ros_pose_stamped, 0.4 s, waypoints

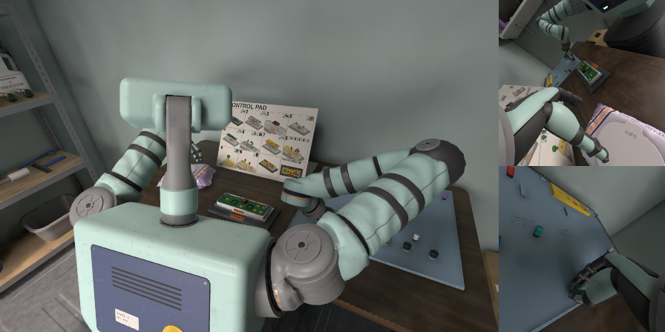R 434 -247 768, 0 0 -100, 44 -90 0, 11, tips 12 25 104, 18 48 106, 3 50 105. L 583 306 879, 0 0 -100, 13 99 0, 81, tips 13 10 103, 18 -89 104, 3 -90 105. Base. Camera -127 -263 1342, 78 34 -52, 35 -93 -9
right_pose: {position: {x: 0.4344, y: -0.2468, z: 0.7685}, orientation: {x: -0.974, y: -0.224, z: -0.001, w: 0.001}}
right_gripper: {position: 0.0113}
right_thumb: {thumb_x: 0.0125, thumb_y: 0.0254, thumb_z: 0.1043}
right_index: {index_x: 0.0179, index_y: 0.0484, index_z: 0.1058}
right_middle: {middle_x: 0.0033, middle_y: 0.0501, middle_z: 0.1049}
left_pose: {position: {x: 0.5832, y: 0.3060, z: 0.8790}, orientation: {x: -0.067, y: -0.998, z: 0.002, w: 0.001}}
left_gripper: {position: 0.0806}
left_thumb: {thumb_x: 0.0127, thumb_y: 0.0103, thumb_z: 0.1033}
left_index: {index_x: 0.0178, index_y: -0.0890, index_z: 0.1043}
left_middle: {middle_x: 0.0034, middle_y: -0.0895, middle_z: 0.1053}
base: {forward: 0.0000, left: 0.0000, turn_left: 0.000}

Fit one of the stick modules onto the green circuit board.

right_pose: {position: {x: 0.4371, y: -0.2268, z: 0.7945}, orientation: {x: -0.973, y: -0.229, z: 0.002, w: 0.000}}
right_gripper: {position: 0.0000}
right_thumb: {thumb_x: 0.0137, thumb_y: 0.0398, thumb_z: 0.0997}
right_index: {index_x: 0.0170, index_y: 0.0373, index_z: 0.1018}
right_middle: {middle_x: 0.0035, middle_y: 0.0454, middle_z: 0.1030}
left_pose: {position: {x: 0.5830, y: 0.3057, z: 0.8792}, orientation: {x: -0.067, y: -0.998, z: 0.002, w: 0.001}}
base: {forward: -0.0001, left: 0.0000, turn_left: 0.000}
